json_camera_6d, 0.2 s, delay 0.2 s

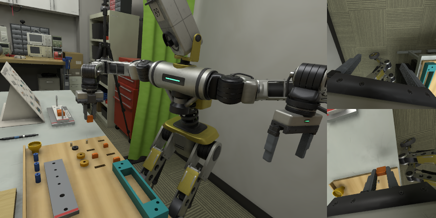R -344 35 892, -11 95 30, 83 -8 56, 26. L 326 122 514, -11 95 30, -94 0 -33, 110. Base. Camera 441, 11 -95 -30
{"right": {"position": [-0.344, 0.035, 0.892], "rotation": [-0.554, -0.304, 0.775, 0.826, -0.082, 0.558], "gripper": 0.026}, "left": {"position": [0.326, 0.122, 0.514], "rotation": [0.317, 0.316, -0.895, -0.942, -0.004, -0.335], "gripper": 0.110}, "base": [0.000, 0.000, 0.000]}

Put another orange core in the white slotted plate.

{"right": {"position": [-0.423, -0.001, 0.951], "rotation": [-0.553, -0.308, 0.774, 0.826, -0.082, 0.558], "gripper": 0.015}, "left": {"position": [0.326, 0.122, 0.514], "rotation": [0.317, 0.315, -0.895, -0.942, -0.003, -0.335], "gripper": 0.110}, "base": [0.000, 0.000, 0.000]}
